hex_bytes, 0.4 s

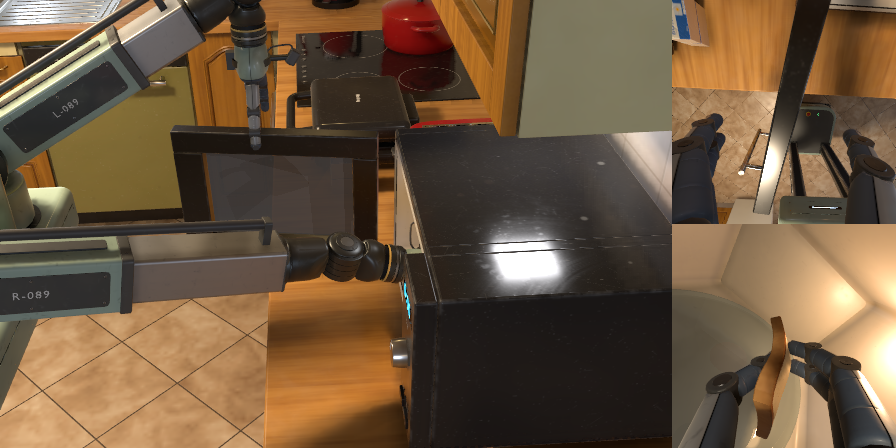R 223 764 1000, 96 27 10, 26 -65 -72, 4, tips 0 -10 145, 12 11 146, -12 11 146. L -157 597 1251, 0 100 0, 5 0 -100, 126, tips 0 75 145, 12 -74 147, -12 -74 147. Camera 904, -2 55 84, 100 3 0

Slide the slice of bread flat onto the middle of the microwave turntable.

84E7F690678486381CFA8800800800800800800800800800800800800800800800000800800800800800800800800800
